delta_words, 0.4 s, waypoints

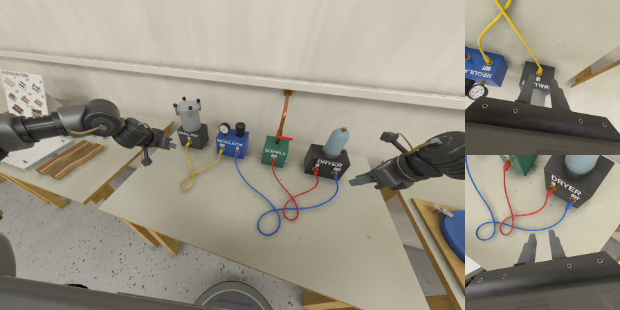R 398 401 299, -20 90 38, 89 0 46, 26. L -276 443 519, 18 76 62, -96 -1 29, 31. Base. Camera 1432, 0 70 72, 100 0 0

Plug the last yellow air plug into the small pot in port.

R right 0 L left 2 up 2 near 6 tipaway 0 B500500500
